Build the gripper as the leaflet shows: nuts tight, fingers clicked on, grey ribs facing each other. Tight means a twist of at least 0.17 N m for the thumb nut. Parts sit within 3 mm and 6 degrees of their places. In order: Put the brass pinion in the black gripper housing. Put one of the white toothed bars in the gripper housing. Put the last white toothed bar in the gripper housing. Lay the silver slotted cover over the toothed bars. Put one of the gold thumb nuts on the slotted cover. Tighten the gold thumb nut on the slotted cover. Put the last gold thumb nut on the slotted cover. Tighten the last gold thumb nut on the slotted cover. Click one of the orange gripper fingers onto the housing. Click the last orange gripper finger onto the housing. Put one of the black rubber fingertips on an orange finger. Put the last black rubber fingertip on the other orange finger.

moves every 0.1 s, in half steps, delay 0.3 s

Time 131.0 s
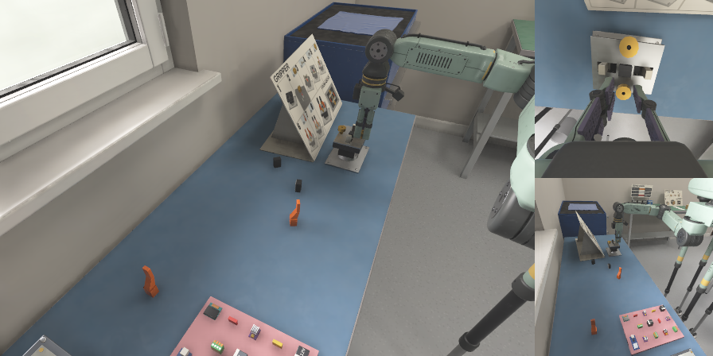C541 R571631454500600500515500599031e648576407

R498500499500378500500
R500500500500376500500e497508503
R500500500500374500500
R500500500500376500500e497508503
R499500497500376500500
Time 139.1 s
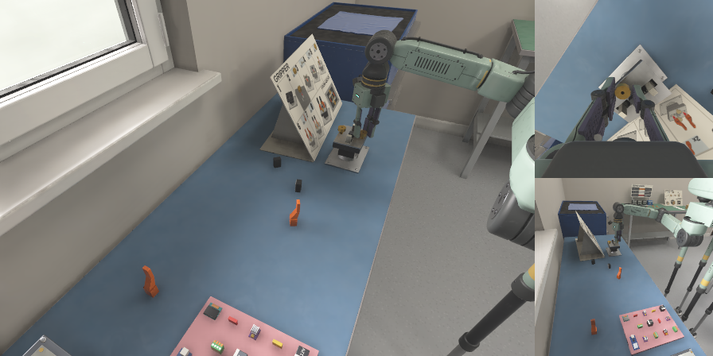C541 R571631454500600500402500481024e647582408

R499502502500622500493
R499502502500622500504e498486499
R499502502500618500500
R499502502500622500500e498484499
R500502500500618500500
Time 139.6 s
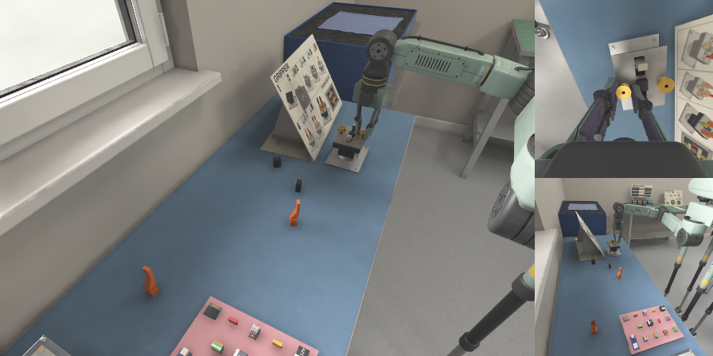C541 R571631454500600500434500575022e647580408

R500502500501620498500e502482496
R498502499501620498500
R498502499500620500500e499482497
R498502499502622501500
R498502499502620501500e502480494
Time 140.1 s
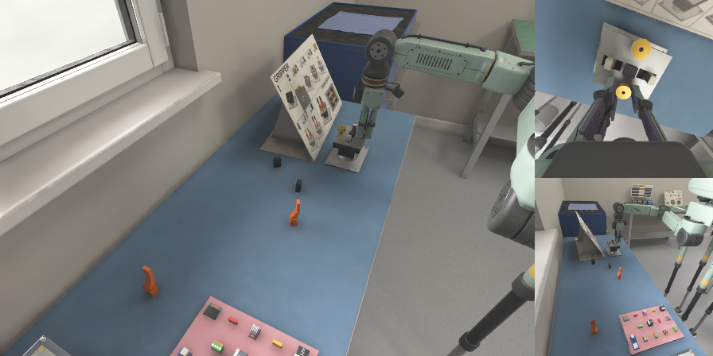C541 R571631454500600500533500595022e647576407

R498502499500620500500
R498502499500620500500e497478497
R498502499500622500500
R496502498500618500500e497480497
R496502498500620500500
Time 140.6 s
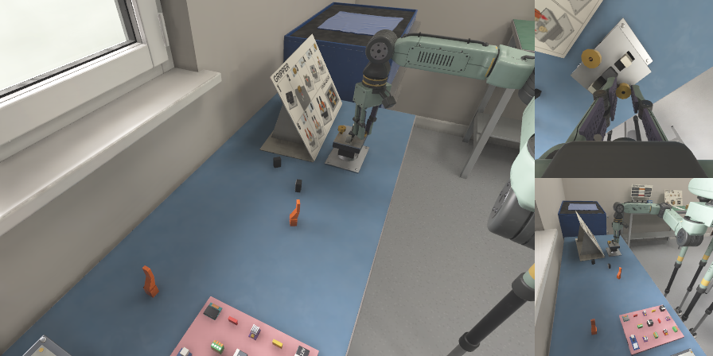C541 R571631454500600500599500516023e648571406

R496502498502610501500e498476495
R497500501502574501500
R499500502
R499500502500508500500
hold
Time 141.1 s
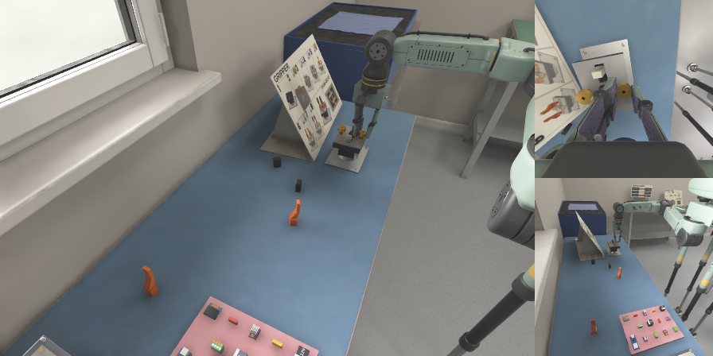C541 R571631454500600500573500432023e647566405

hold
R501500503500502500510
R501500503500502500507
hold
R500502500
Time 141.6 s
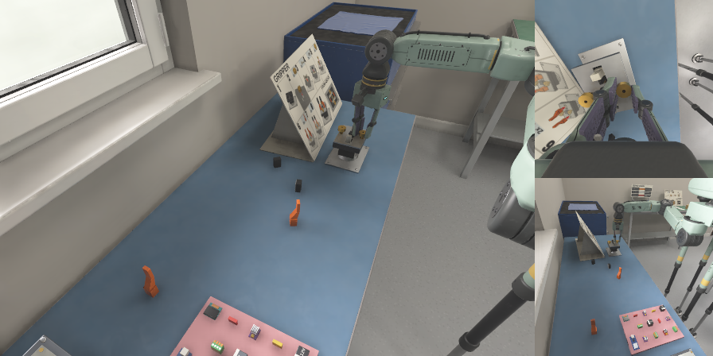C541 R571631454500600500571500430023e647566405

R500500500
R499486497
R492472493500498500500
R476470479501492498500
R455478462501484498500
R429486441500476500500e467484512
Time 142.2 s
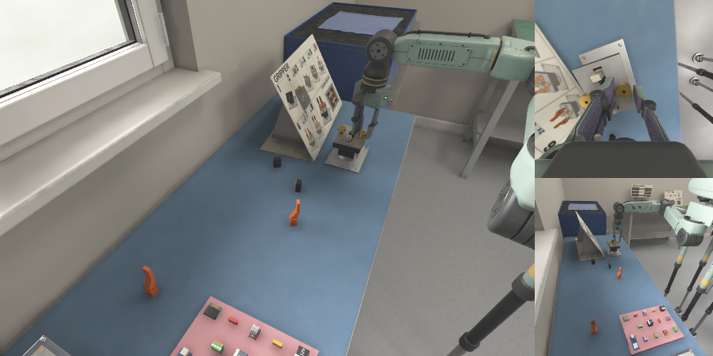C541 R571629454500600500571500429030e647565405

R412492425500472500500e456486519
R401494415500468500500e443490524
R399498414500464500500e435498528
R397500413497462501500e427498526
R401500415497460501500e421496524
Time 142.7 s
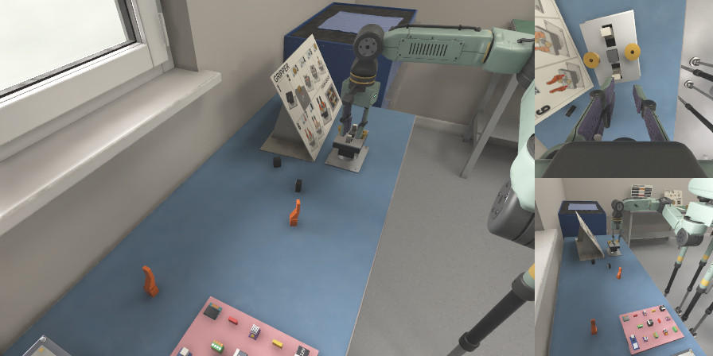C541 R555624440501600501582500443030e637562409

R399502414500458500500
R399504414500458500500
R399504414499458502500e398506517
R401504415499458502500e399504511
R403504415499456502500e395508505
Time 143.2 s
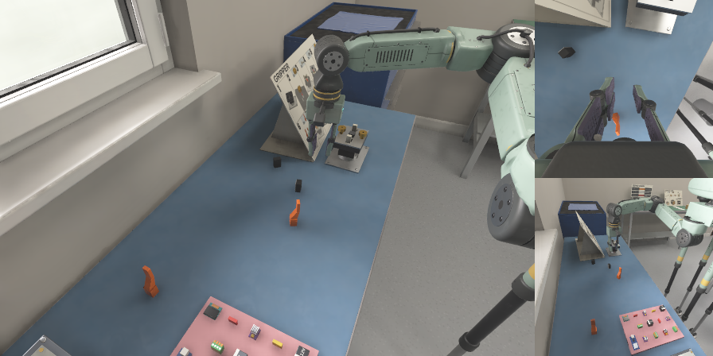C541 R529624418501600501597499475030e616562415

R401506415499456502500e389510498
R397504413499454502500e383510489
R397504413500456500500e385508481
R400506416500458500500e386512473
R400506416499458502500e386516467
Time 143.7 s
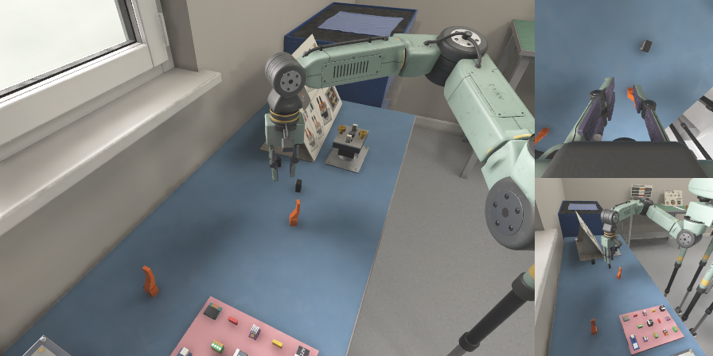C541 R503626396500600500599499514030e587563416

R401506415499456502500e390514458
R399506414499456502500e389516449
R400506416499460502500e391516439
R399506414499460502500e396520432
R399508414499462502500e397518419
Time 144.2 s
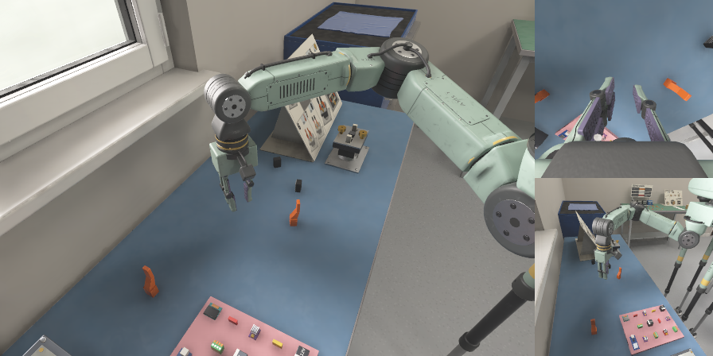C541 R477627374501600500586499550030e557567406

R399508414499464502500e404518412
R400510416501466503500e408520402
R406512423501470503500e418520398
R422512436501476503500
R443512453499484502500
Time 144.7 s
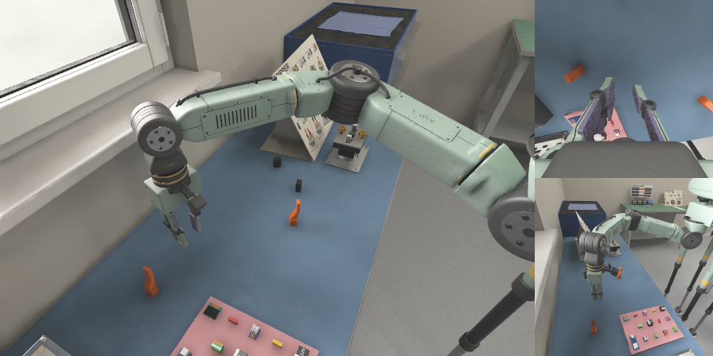C541 R451629352502600499565499576030e531572384

R470508479501492503500
R489504495
hold
R498500504499500502500
R499500502
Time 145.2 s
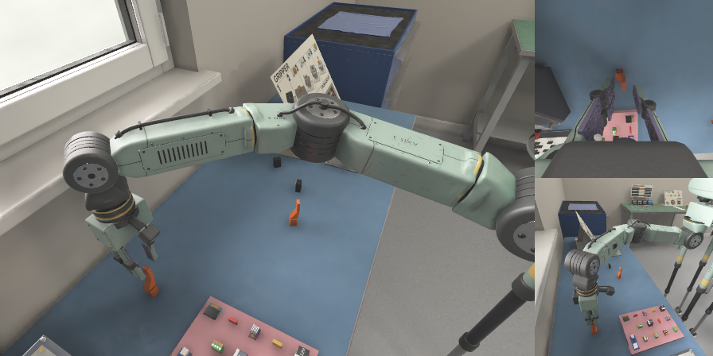C541 R436631339501600500551499586030e521575368

hold
R502508501500498500500
R504516502499496502500
R504526502
R502530501500498500489
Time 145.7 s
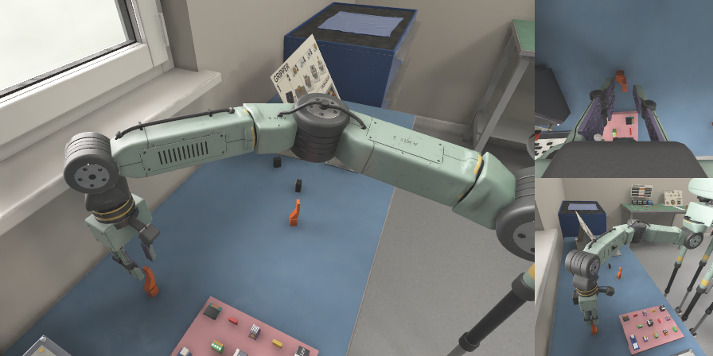C541 R436631340500600500551500586030e521575369

R500532500
R500528500
R499522502
R499512502
R500504500
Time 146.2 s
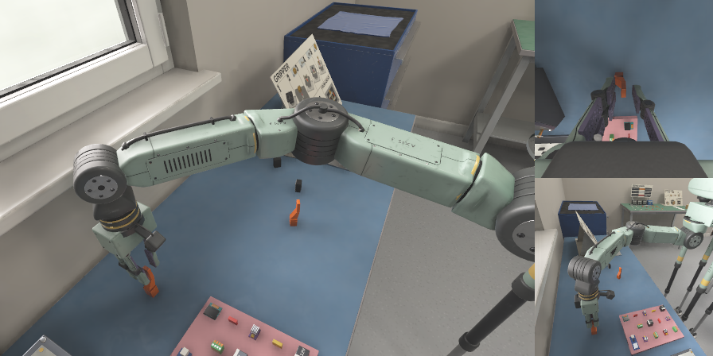C541 R437638340500600500549500587021e521579371

hold
R500500500499500502481
Re501492503
hold
hold
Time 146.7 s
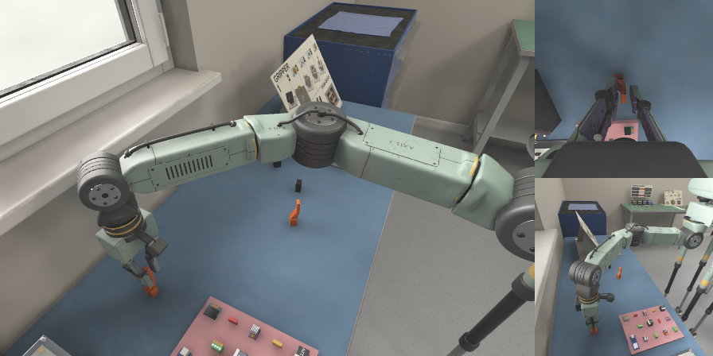C541 R437641340500600500549500587019e522580371

hold
hold
hold
hold
hold
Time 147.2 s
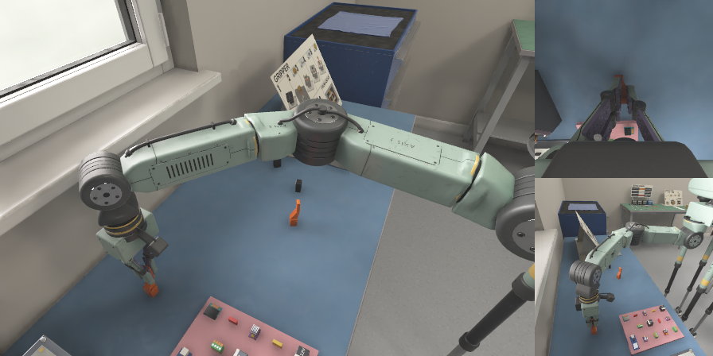C541 R437641340499600500549500587007e522579371

hold
R503484503
R511470509
R530460527
R552464547
R575466571e565472589
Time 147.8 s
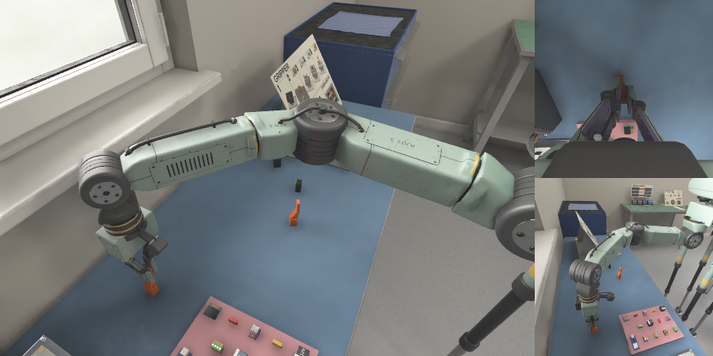C541 R437638341499600500549501587007e523578372

R589468584e580470595
R599468592499498497500e592472593
R602470593e600478588
R601472591e601478575
R602474593e606482569
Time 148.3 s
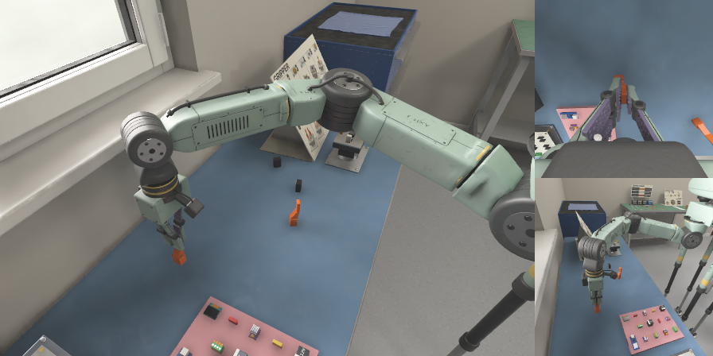C541 R456629358498600500549501587007e540571394

R602476593499498497500e609488561
R602476595e613488552
R602476595e612492543
R601478593e611494534
R601478593501498498500e612494526
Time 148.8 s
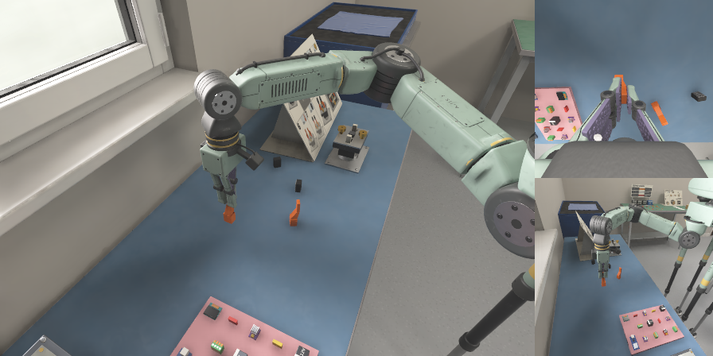C541 R482622381499600499548501588007e568567411

R601478593e614494518
R602478593e614500512
R602480593499498497500e608502505
R604480594e604504499
R601480593e595504493
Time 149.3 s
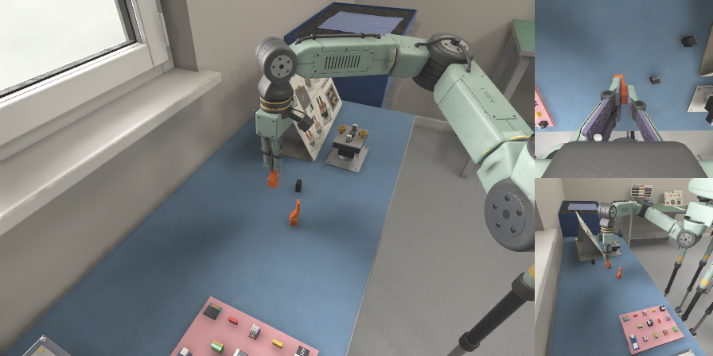C541 R508617405499600500547501588007e597566417

R602482593e593504488
R602482593e586506485
R601484593501498498500e578506482
R599486592e570508481
R599490592e562504480
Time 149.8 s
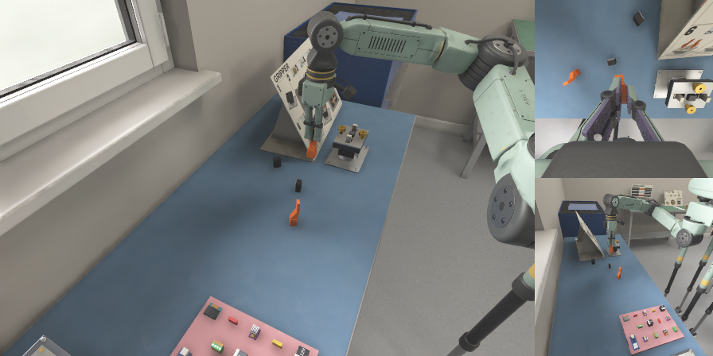C541 R534612428499600499546501589007e622567415

R590494582e551480475
R571504563e539478477
R549510544e525492486
R523512522e513504494
R507506509
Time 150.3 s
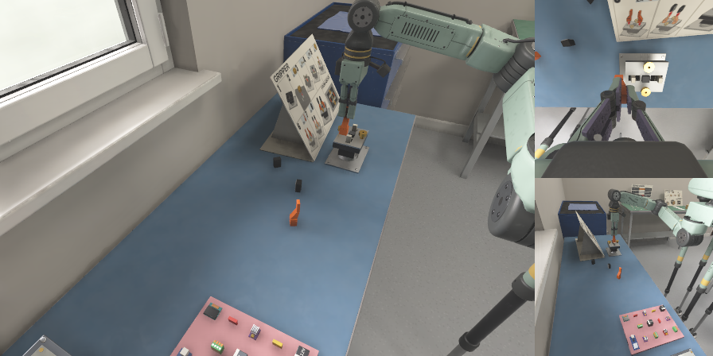C541 R558610449500600499545501589007e637566410

hold
hold
R498510499501498503500
R499522497
R501524498502498501500
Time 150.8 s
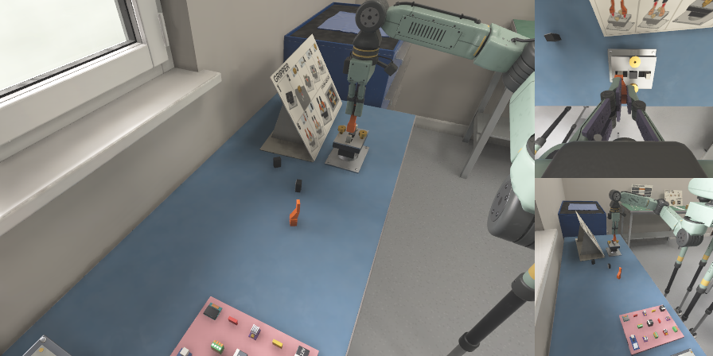C541 R561611452500600500545500589007e638566409

R501518498
R500514500
R499516502
R499518502
R500518500
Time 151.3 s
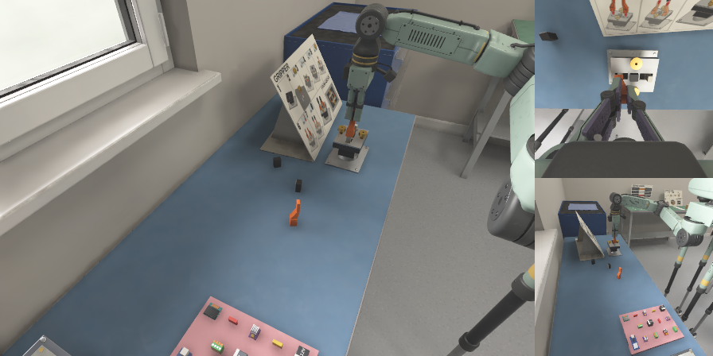C541 R561616452499600501544500590007e640569410

R500516500
R502514501
R500514500e505500498
R500514500
R500516500500500500500
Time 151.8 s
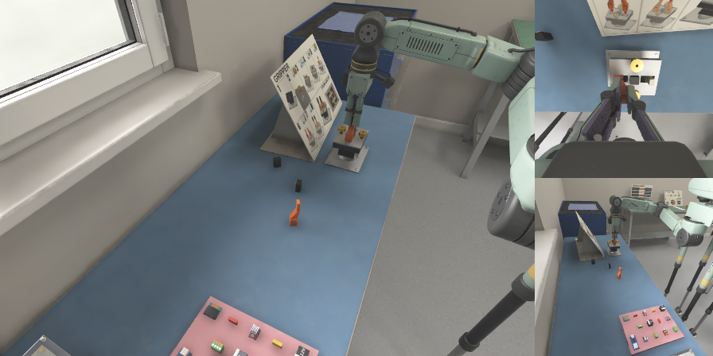C541 R561620452499600501544500590007e640571410

R500514500
R500506500
R499500502
R499494502
R500490500
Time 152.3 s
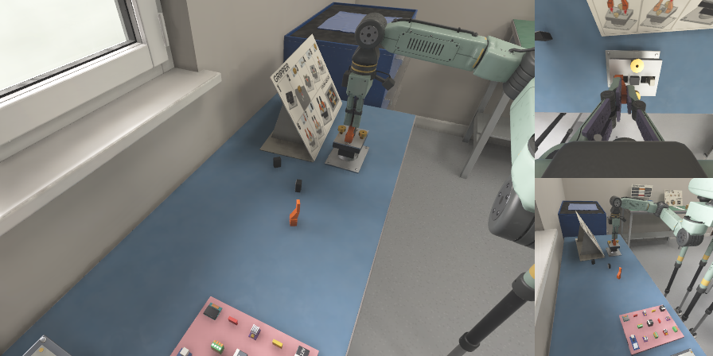C541 R561620452499600501544500590007e641571410

hold
hold
hold
R500494500500500500513
R500492500
R500470500
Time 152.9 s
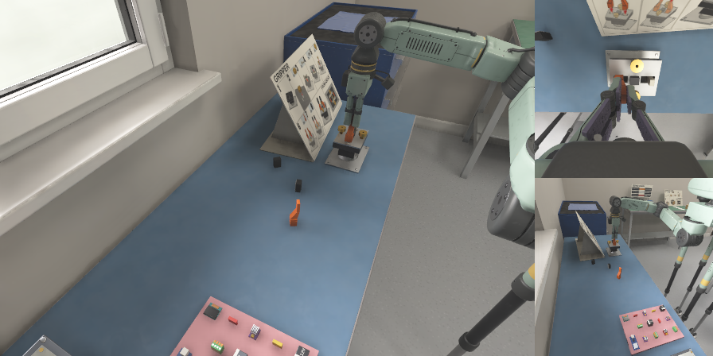C541 R561620452499600501544500590007e640571410

R501454498
R495454491499494502500
R487468480500484500500e494482498
R472490456500466500500e491490501
R456502433500448500500e487500506
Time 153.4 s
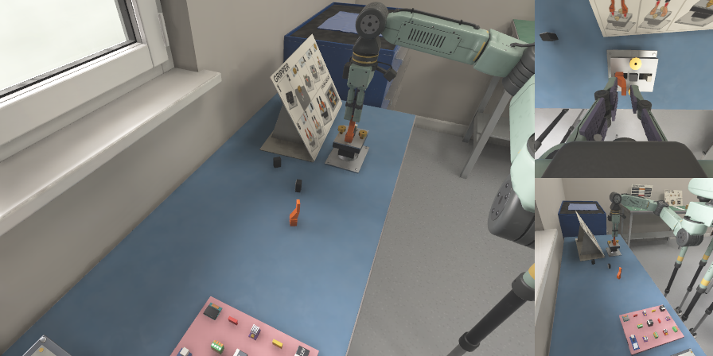C541 R561612452499600501543500590020e639568409

R441514411500428500500e480514513
R435522400501414498500e466516519
R432528397499404497500e459522522
R435530400498404499510e452528524
R436530403498402499500e447528524
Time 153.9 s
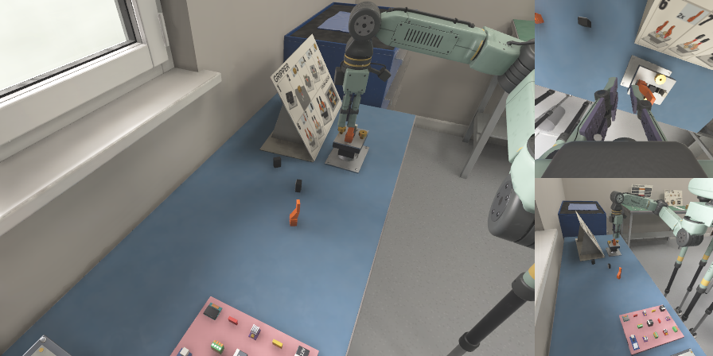C541 R549613434499600501494499600020e635568411

R436530403500402500500e439526523
R434532402500404500500e431526522
R433534399498404499500e423526520
R435536400498408499500e413526517
R435538400499414502500e411524511
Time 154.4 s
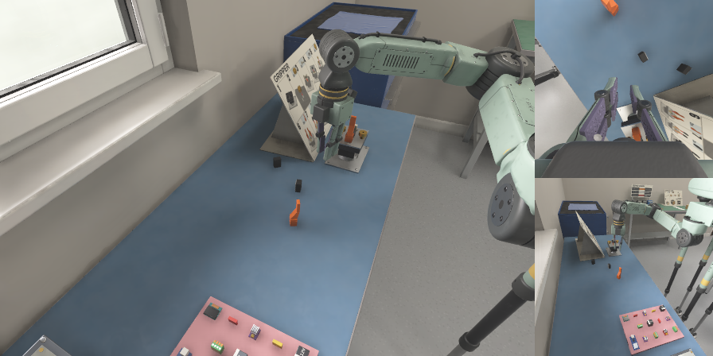C541 R532621409500600501420500560020e621575417

R445536417499432502500
R462530444500456500500
R480518470499476502500
hold
hold
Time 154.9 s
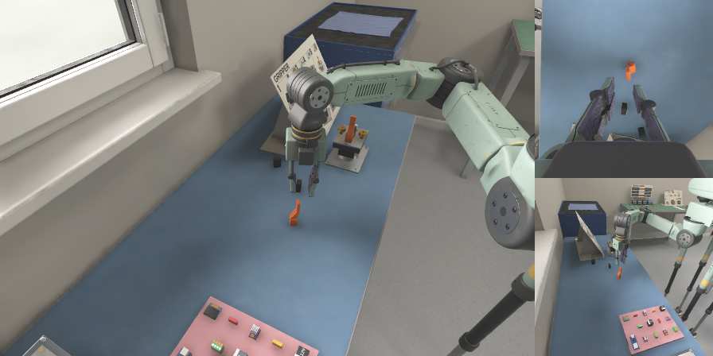C541 R518630387500600501400500498030e600580420

R502498501
hold
hold
R502512501501504498500
R504524502499506497500
R503532499
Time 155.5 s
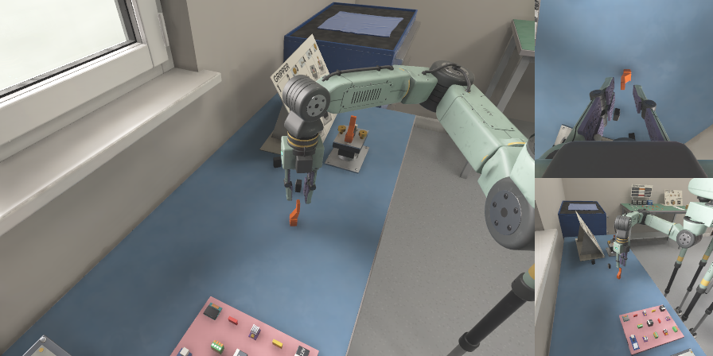C541 R517630386499600500400499494030e600581420

R500532500500502500489
R500532500e502510501
R500530500
R500520500
R500512500
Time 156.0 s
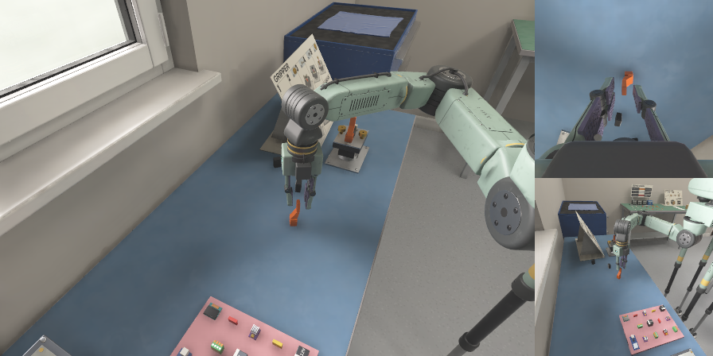C541 R517637386501600500400501497028e600584420

hold
hold
hold
R500500500500500500481
hold
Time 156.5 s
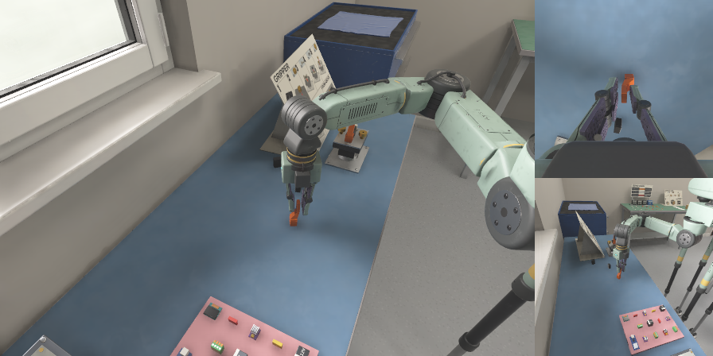C541 R517641386500600500400500497019e600586420

hold
hold
hold
hold
hold
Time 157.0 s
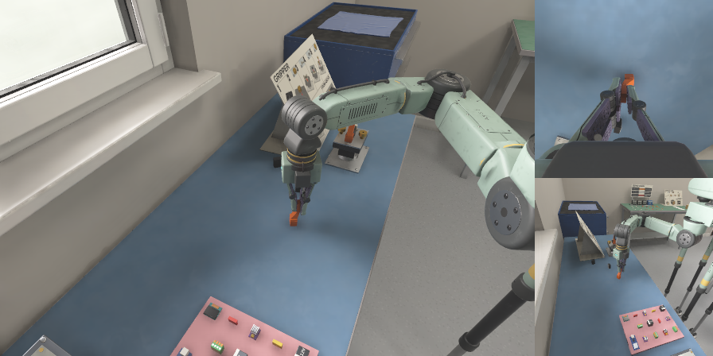C541 R517641386500600500400500497008e600586420

hold
hold
hold
R500480504500504500500
R504462517500512500500
R510450545500526500500
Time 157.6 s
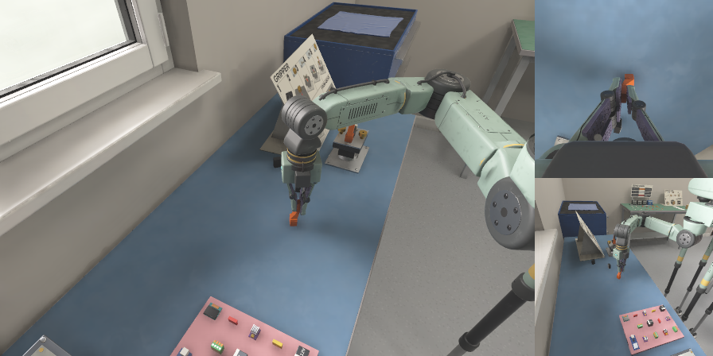C541 R517641386500600500400500497007e600586420

R516454573500542500500e536474497
R521454603500560500500e547470495
R527454619500572500500e548470494
R532454628500580500500e549470492
R537458627502584501500e542472491
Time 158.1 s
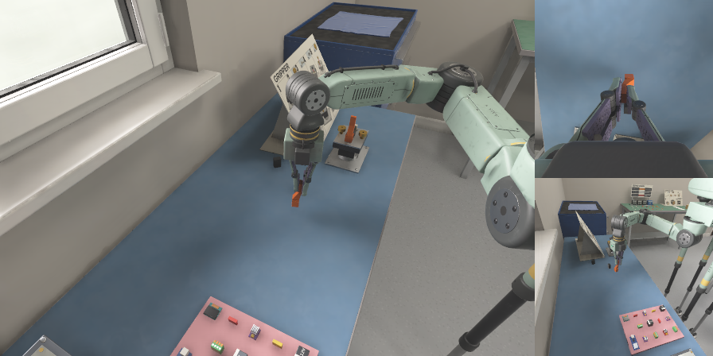C541 R520630399500600500403500526007e607580420

R543460628503588499500e539472490
R552462622503590499500e537472489
R562462618503592499500e539476488
R572464611502590501500e538474487
R585466605502588501500e543476485
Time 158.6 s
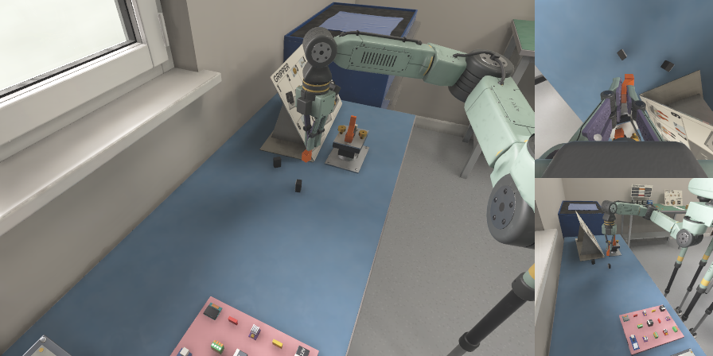C541 R530619432500600499448501585007e618573418

R595470595501582498500e546478482
R605476577501574498500e554482479
R606484558501564498500
R588498538503550499500
R561510520501532498500
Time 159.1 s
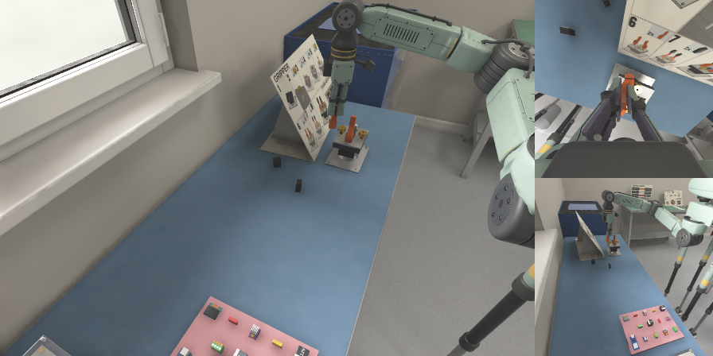C541 R553611457500600499520501598007e629568414

R529512508501516498500
R510506502
hold
hold
R500512500499498502500
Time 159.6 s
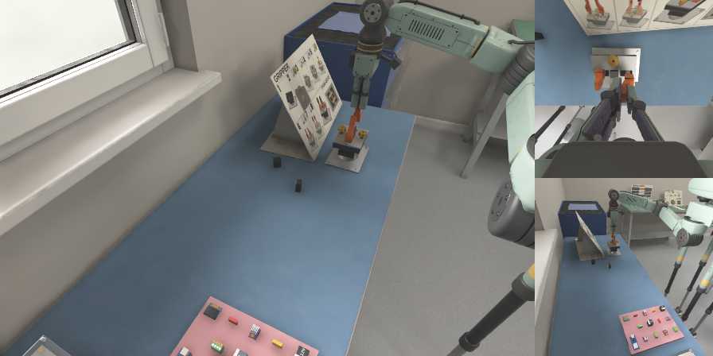C541 R567611463501600500545500589007e638568410

R500522500
R500522500
R500516500
R501516498
R500518500e505502498
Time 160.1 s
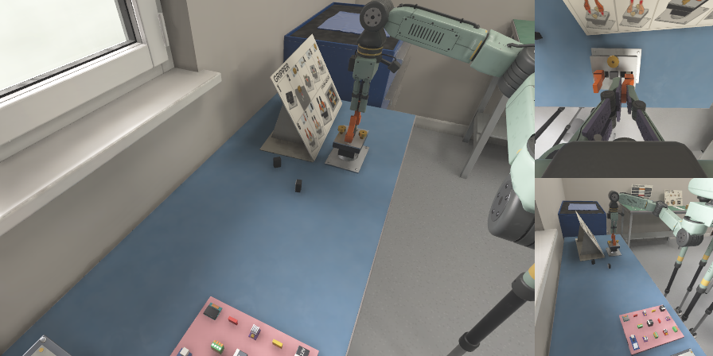C541 R567615463500600500545500590007e638570411

R500518500
R500516500
R501516498
R500516500
R500514500
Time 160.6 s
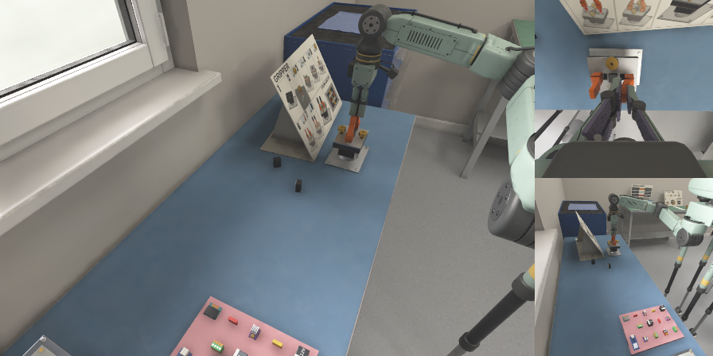C541 R567619462500600500544500590007e639572411

R500516500
R500518500
R500516500
R500508500
R500502500
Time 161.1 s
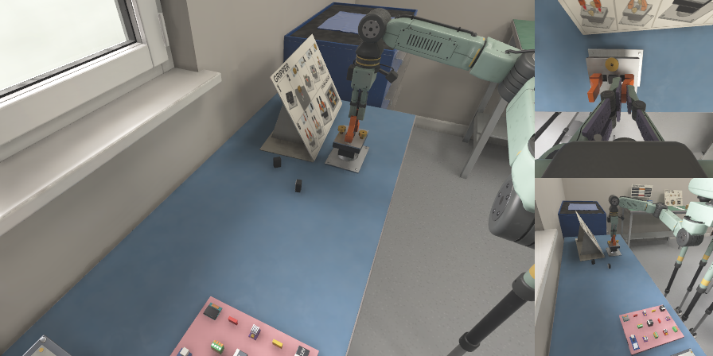C541 R567620462500600501545499590007e639573411

R500496500
R500492500
hold
hold
R500496500502500501513
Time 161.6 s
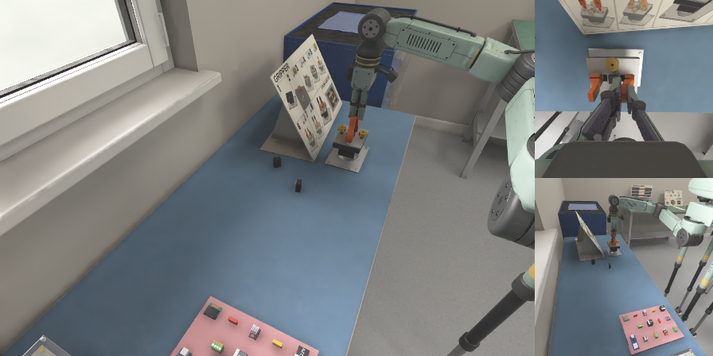C541 R567620462500600500545500590007e639573411

R500494500
R500472500500500500500
R500452500e490470498
R490448492500496500500
R477460482500492500500
R454478469500486500500
